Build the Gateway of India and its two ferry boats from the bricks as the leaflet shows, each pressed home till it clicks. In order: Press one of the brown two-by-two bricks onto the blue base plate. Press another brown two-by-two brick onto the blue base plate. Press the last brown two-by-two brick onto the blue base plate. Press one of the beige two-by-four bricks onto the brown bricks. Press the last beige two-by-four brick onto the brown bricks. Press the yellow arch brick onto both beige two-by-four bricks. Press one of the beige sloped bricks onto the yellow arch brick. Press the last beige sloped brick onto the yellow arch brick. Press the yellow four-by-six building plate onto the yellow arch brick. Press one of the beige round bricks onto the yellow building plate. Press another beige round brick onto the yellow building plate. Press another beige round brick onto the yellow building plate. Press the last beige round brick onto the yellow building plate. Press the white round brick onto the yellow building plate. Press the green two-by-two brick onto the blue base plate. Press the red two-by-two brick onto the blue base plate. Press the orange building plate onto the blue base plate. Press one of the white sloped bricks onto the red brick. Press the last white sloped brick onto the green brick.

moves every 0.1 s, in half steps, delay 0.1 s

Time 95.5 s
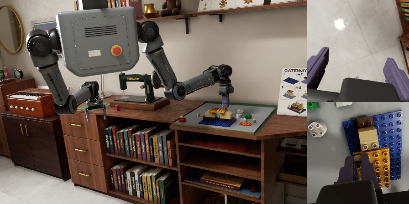C514 R594624683500600500445500416014e518582637 L396634704500600500593500536094e380582615

R500504500
hold
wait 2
R500504500
R498506500
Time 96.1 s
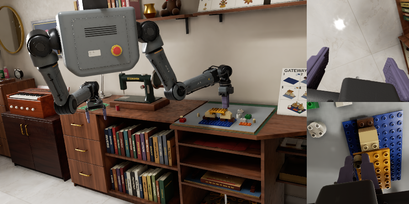C514 R594625683500600500445500416014e518582638 L396634704500600500593500536094e380582615

R498506500
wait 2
R500502500
R500500500500500500510
R500500500500500500508
hold
